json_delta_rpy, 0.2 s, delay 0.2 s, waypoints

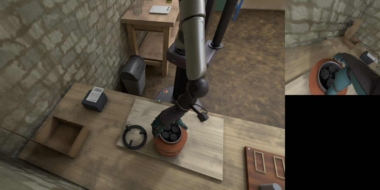R 609 177 991, 17 20 -97, 71 -70 -2, 96, tips 14 -24 118, 21 115 119, 4 116 120, -13 115 117, -28 117 93. Camera 832 246 1600, -44 -39 -81, -55 83 -10

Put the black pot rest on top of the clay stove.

{"arm": {"position": {"x": 10.0, "y": -24.8, "z": 27.3}, "rotation": {"roll": -0.1, "pitch": 0.1, "yaw": 0.0}, "thumb": {"thumb_x": 1.8, "thumb_y": 2.8, "thumb_z": 0.0}, "index": {"index_x": 0.1, "index_y": 0.8, "index_z": -0.7}, "middle": {"middle_x": 0.0, "middle_y": -0.1, "middle_z": 0.0}, "ring": {"ring_x": 0.2, "ring_y": 1.2, "ring_z": -0.7}, "little": {"little_x": 0.0, "little_y": -3.4, "little_z": 3.4}}}
